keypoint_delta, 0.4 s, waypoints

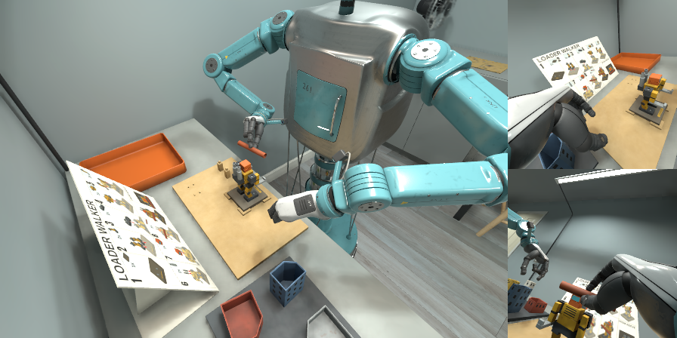R -27 485 642, -10 42 -90, -37 -86 -36, 3, tips 16 33 124, 16 58 125, 6 45 62. L 56 493 379, -10 89 45, 98 0 21, 25, tips 15 -19 124, 15 -74 125, 7 -44 74. Base. Camera 1465, -3 67 74, 100 4 0

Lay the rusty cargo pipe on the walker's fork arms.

R534543463454491503458497509t501510497i501490497m500500500 L500500500505501501496501499t500500500i500500500m500500500 B500500500
